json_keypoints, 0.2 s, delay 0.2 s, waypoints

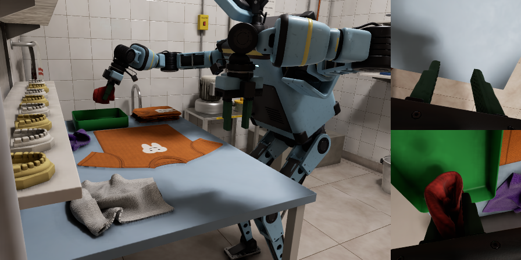R 675 -342 890, 46 0 -89, 1 100 0, 17. L 479 399 935, 0 0 -100, -100 0 0, 44. Base. Camera 898 995 1129, -43 -86 -28, -89 45 3
{"right": {"points": [619.6, -341.8, 996.7, 674.7, -360.7, 890.2, 675.1, -323.7, 890.2]}, "left": {"points": [479.0, 399.1, 1054.7, 447.2, 398.8, 934.6, 511.2, 398.8, 934.7]}, "base": [0.0, 0.0, 0.000]}

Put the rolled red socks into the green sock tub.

{"right": {"points": [619.0, -340.6, 997.0, 674.3, -359.3, 890.7, 674.9, -324.0, 890.6]}, "left": {"points": [479.3, 399.4, 1054.3, 447.5, 399.2, 934.2, 511.5, 399.3, 934.4]}, "base": [4.0, -22.3, 0.010]}
